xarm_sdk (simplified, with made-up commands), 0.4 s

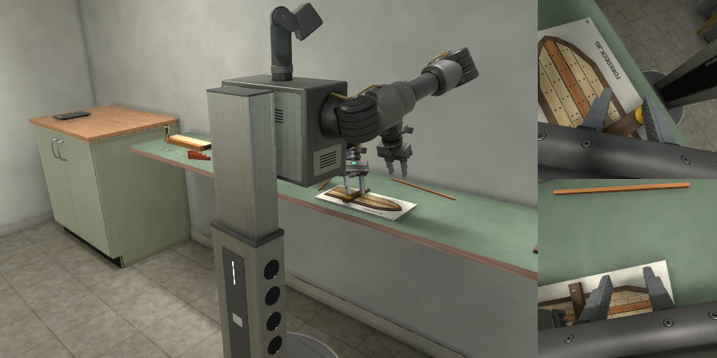R 494 -131 125, 38 2 -92, 7 -100 0, 42. L 370 -38 56, -46 -51 -73, -78 62 6, 42. Base. Camera -844 -924 651, 63 70 -34, 74 -68 -4
right.set_servo_cartesian([493.5, -131.1, 125.0, 179.8, -22.5, 3.9])
right.set_gripper_position(327)
left.set_servo_cartesian([370.5, -37.8, 56.3, 175.1, -42.9, -125.1])
left.set_gripper_position(322)
base.move(0.0, 0.0, 0.0)

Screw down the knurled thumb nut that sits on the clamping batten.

right.set_servo_cartesian([493.5, -131.0, 125.2, 179.8, -22.5, 3.8])
left.set_servo_cartesian([367.3, -19.8, 54.1, 175.3, -42.9, -125.1])
left.set_gripper_position(324)
